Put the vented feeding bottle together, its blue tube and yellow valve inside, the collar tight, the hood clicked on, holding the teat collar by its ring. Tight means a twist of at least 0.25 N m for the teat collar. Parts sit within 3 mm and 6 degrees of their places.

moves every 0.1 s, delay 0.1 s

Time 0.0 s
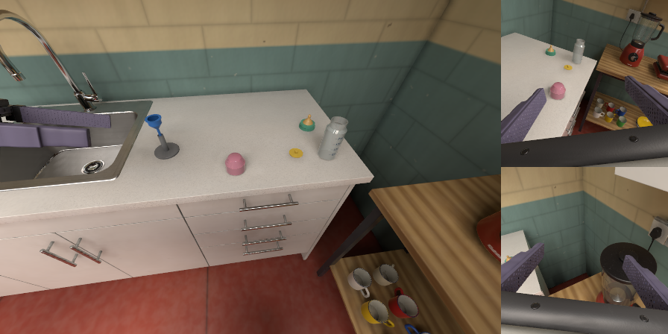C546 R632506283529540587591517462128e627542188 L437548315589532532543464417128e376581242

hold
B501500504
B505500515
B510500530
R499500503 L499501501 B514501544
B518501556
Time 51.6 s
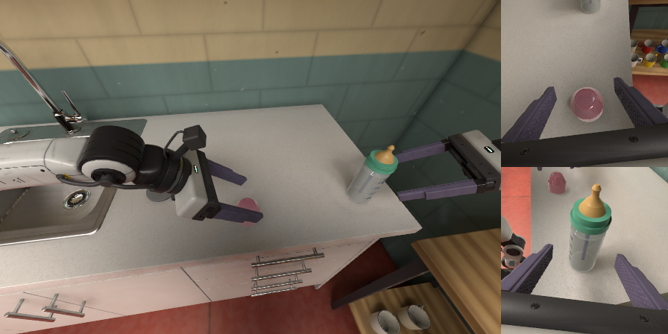C546 R583590326418556514517500599101e635540243 L498593312566571524535500406094e381544278

R471520506 L500525500e502509500
R470520506 L500526500
R474518504 L500522500
R480514503e498500511 L500517500
R489508502 L500509499
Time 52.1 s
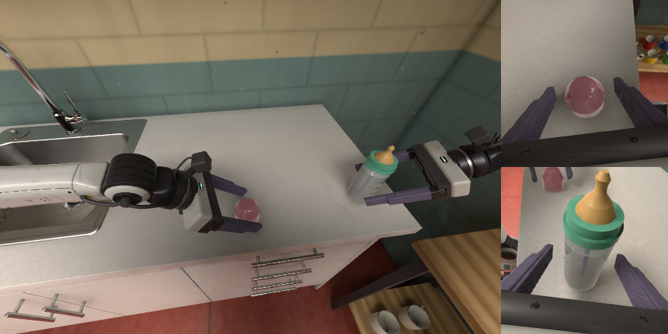C546 R569600328418556514517500599101e634542247 L498605312566571524535500406094e381550277

hold
hold
hold
R500500500500500500460 L499500501500500501460
R500500500500500500460 L500500501500500501460
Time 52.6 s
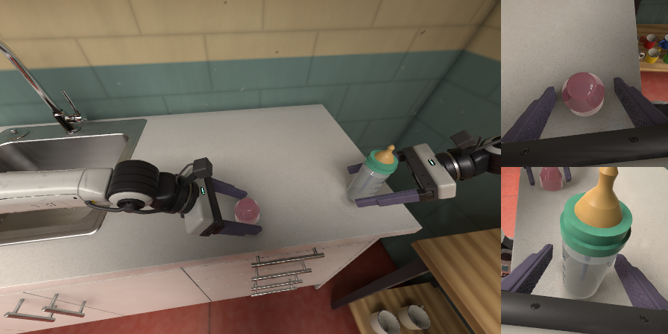C546 R566602329418556514517500599101e634542249 L498608312566571524535500406094e382551277

R500500500500500500460 L500500500500500500460
L500500500500500500461
R500500500500500500460
R500500500500500500471
hold
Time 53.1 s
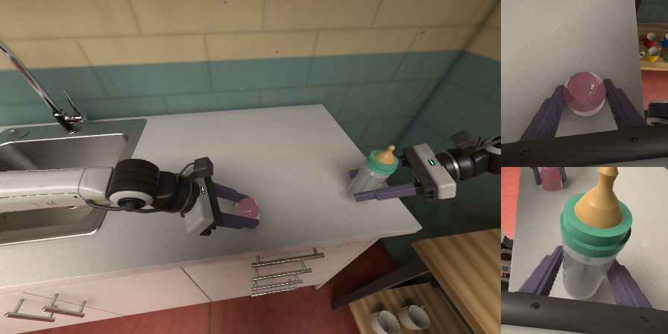C546 R566602329418556514517500599060e634542249 L498608312565572524535500406061e382551278

hold
hold
hold
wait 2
L501488500
L502475500500501500500
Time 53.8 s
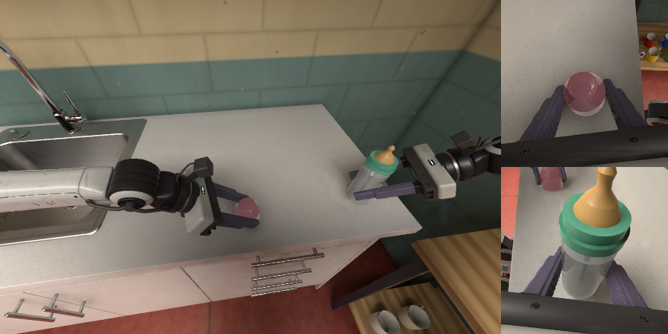C546 R566602329418556514517500599059e634542249 L498607312565572524535500406061e382551278

L507464501500502500500
L514457502500502500500e510478513
L523455504500502500500e518474520
L530456506500503500500
L535459507500503500500
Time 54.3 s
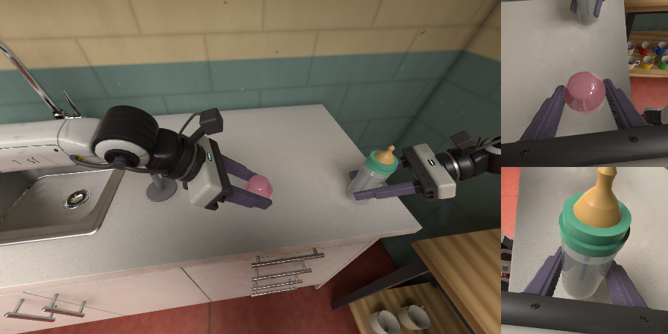C546 R566602329418556514517500599059e634541249 L506585314566572522532500405061e386540284

L538462508500503499500
L541465508500502499500
L543468509501502499500
L545471509501502499500
L546473510500502499500e546482513
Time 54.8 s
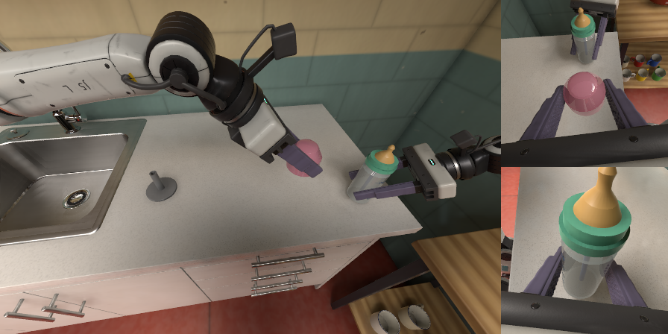C546 R566602329418556514517500599059e634541249 L529565318567572519527500404061e407530296

L547476510500503500500
L549478510
L550482510501502499500
L551487511501502499500
L551495512501502499500
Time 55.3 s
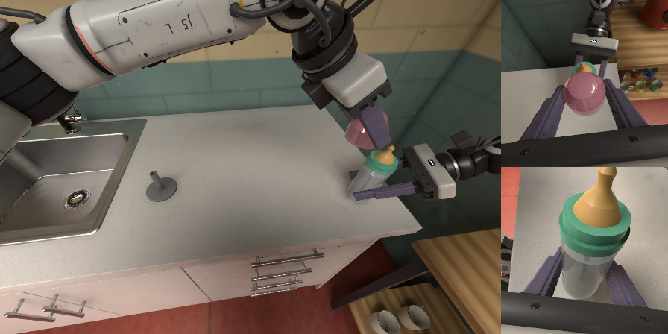C546 R566602329418556514517500599059e634542249 L556554324568572514521499402061e435522302

L549505511501502499500
L536523508501502499500
L520538506
L507539504
L501531502
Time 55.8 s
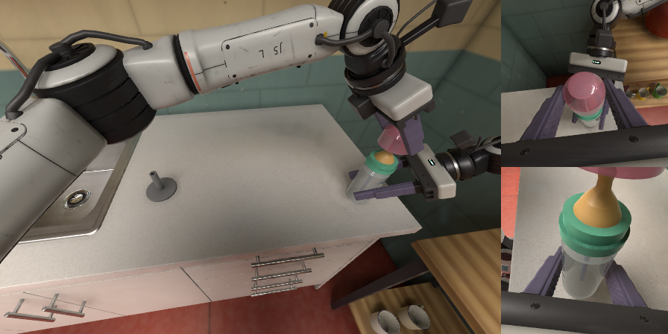C546 R566602329418556514517500599059e634542249 L575564328568572512518500402061e457527300

L499517500
L499506500
hold
hold
L500501500
L500504501
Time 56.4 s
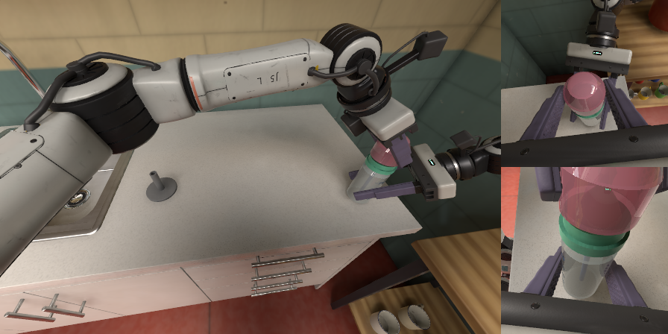C546 R566602329418556514517500599059e634542249 L575571328568572513518500402061e457531301

L500507501
L500509500
L499507500
hold
hold
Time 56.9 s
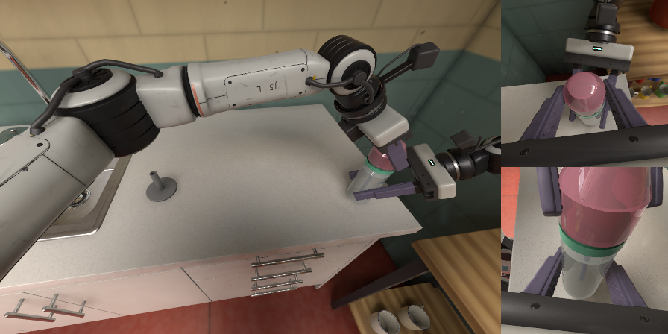C546 R566602329418556514517500599059e634542249 L575574328568572513518500402061e456533302

hold
L500504500
L500509500
L500512500
L500516500
L500517501
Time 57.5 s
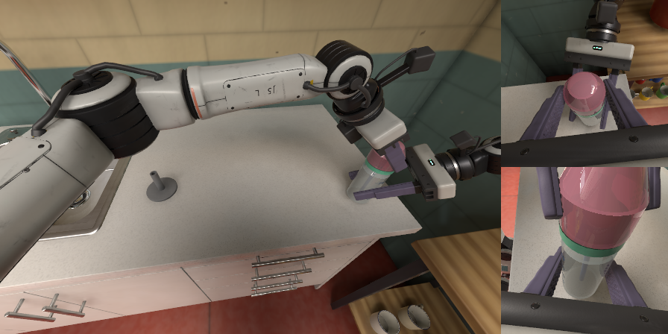C546 R566602329418556514517500599059e634542250 L575574329570571513518500402061e456534302

L500516501
L500511501
L500506501
L500502501
L500498501
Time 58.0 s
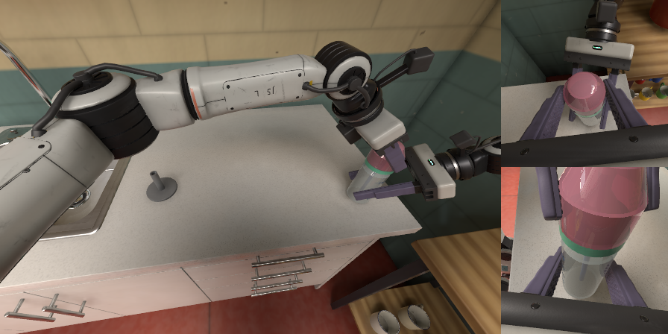C546 R566602329418556514517500599059e634542249 L575575328569571513518500402061e456534302

L500497500
hold
L500498500
hold
L500499500500500500528
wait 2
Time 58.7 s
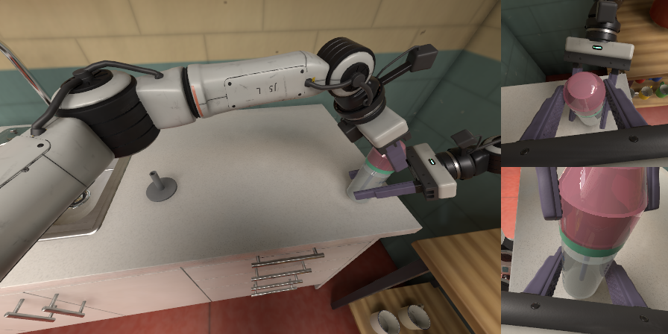C546 R566602329418555514517500599059e634542249 L575574328569572513518500402061e456533302

hold
hold
hold
hold
hold
R500500500500500500540 L493488499
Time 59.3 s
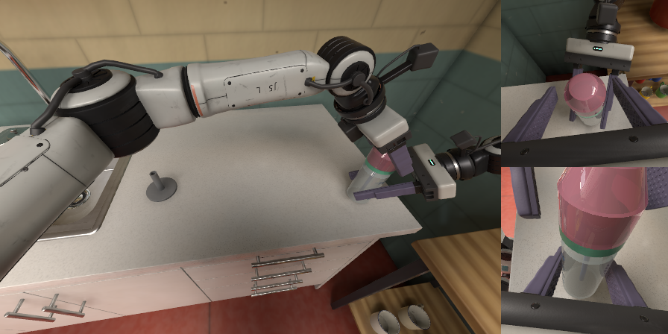C546 R566602329418556514517500599059e634542249 L575574328569572513518500402089e456533302

R500500500500500500540 L485475498
R500500500500500500540 L479466497
R500500500500500500540 L476461496
L475459495
R501498500 L476460495
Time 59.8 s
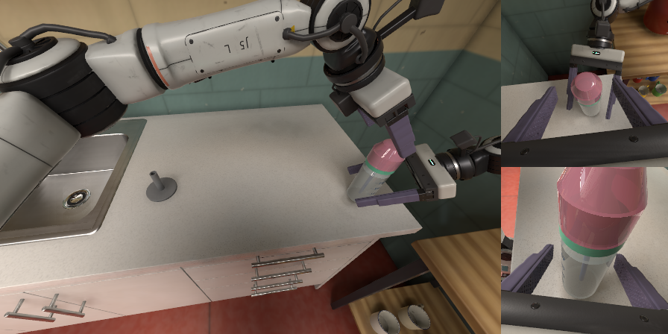C546 R566602329418556514517500599099e634542249 L565557327569571513519500402089e448526302

R510491498 L480467496
R520483497 L485475498
R528475495 L493487498
R534470494 L498496500
R535469494
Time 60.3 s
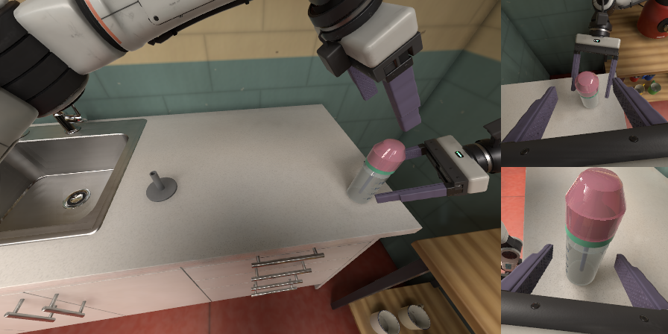C546 R576593327418556514517500599100e635540245 L557544325569572513518500402089e441519301

R534471494
R528475495
R521481496
R511490498
hold
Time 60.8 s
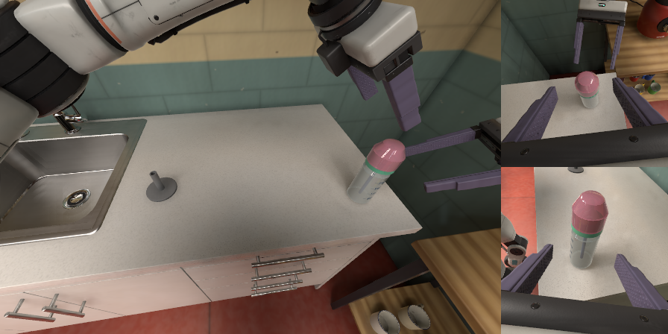C546 R591580325418556514517500599100e636539241 L557544325569572513518500402089e441519301

hold
hold
hold
hold
hold
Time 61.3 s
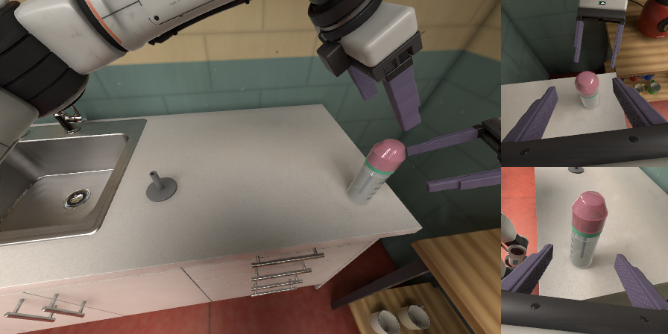C546 R591580325418556514517500599100e636539241 L557544325569572513518500402089e441519301

hold
hold
hold
hold
hold
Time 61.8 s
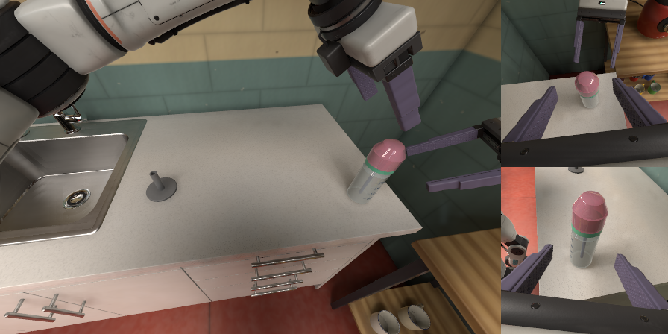C546 R591580325418556514517500599100e636539241 L557544325569572513518500402089e441519301

done
